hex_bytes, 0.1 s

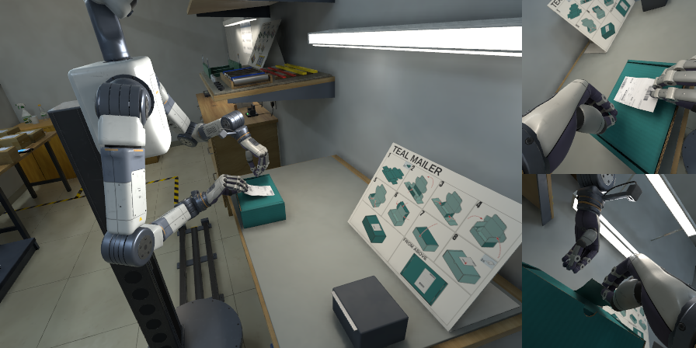R -121 511 922, 93 32 18, 30 -94 12, 0, tips 16 40 123, 22 51 124, 5 50 125, -13 47 122, -27 49 109. L -74 502 1009, -7 99 -9, -89 -2 45, 0, tips 14 -41 124, 21 -51 126, 4 -49 125, -12 -51 121, -27 -53 110. Base. Camera 1540, -5 45 89, 99 11 0

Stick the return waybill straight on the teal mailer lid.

8037EE8097E87FD7FAFFF800800800800800800800800800800800800800800800800800800800800800FFF800800800800800800800800800800800800800800800800800800
